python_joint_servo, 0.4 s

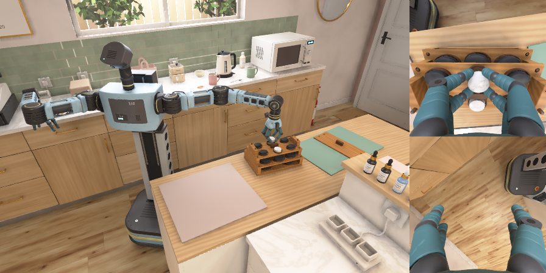R joints 98 26 84 116 83 89 -52, 78 -591 182, 0 0 -100, 0 100 0, 112, tips 19 -66 131, 19 66 131, -19 66 131, -19 -66 131. L joints 90 124 -91 52 -89 89 43, 8 776 141, 0 0 -100, -42 91 0, 12, tips 20 14 129, 19 -14 129, -19 -15 129, -19 18 130. Torso joints 680. Base. Camera 1211 612 916, -83 -15 -54, -15 99 -4
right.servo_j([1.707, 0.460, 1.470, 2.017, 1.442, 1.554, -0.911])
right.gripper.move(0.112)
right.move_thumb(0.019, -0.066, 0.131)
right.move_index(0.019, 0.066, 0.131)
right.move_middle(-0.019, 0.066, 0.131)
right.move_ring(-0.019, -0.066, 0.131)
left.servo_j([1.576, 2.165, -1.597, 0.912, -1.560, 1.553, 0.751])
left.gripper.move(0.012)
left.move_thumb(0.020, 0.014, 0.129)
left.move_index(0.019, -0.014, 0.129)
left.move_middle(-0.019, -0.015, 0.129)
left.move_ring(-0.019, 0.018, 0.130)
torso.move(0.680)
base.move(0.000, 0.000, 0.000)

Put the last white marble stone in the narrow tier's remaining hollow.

left.servo_j([1.602, 2.172, -1.644, 0.920, -1.554, 1.518, 0.753])
left.gripper.move(0.000)
left.move_thumb(0.018, 0.006, 0.125)
left.move_index(0.019, 0.002, 0.122)
left.move_middle(-0.019, 0.002, 0.122)
left.move_ring(-0.019, -0.002, 0.122)
